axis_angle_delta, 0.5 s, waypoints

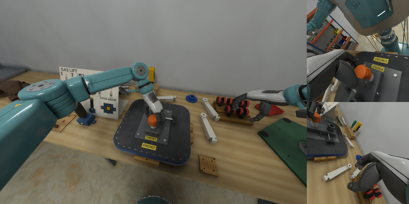R 440 -375 1011, 0 0 -100, 92 39 0, 54, tips 15 12 124, 24 81 126, 7 82 125. L 459 2 944, 0 0 -100, 71 71 0, 55, tips 21 -11 125, 23 -81 125, 5 -80 125. Base. Camera 161 1 1339, 72 1 -69, 1 -100 0

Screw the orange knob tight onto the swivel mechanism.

right position: 0.0 0.0 0.0; gripper: 5.4; thumb: 0.0 0.0 0.0; index: 0.0 0.0 0.0; middle: 0.0 0.0 0.0
left position: -1.5 3.4 5.6; rotation: 0.10 -0.10 -0.99 1.0; gripper: 7.5; thumb: -0.5 1.2 0.0; index: 0.1 -1.3 0.0; middle: 0.1 -1.4 0.0
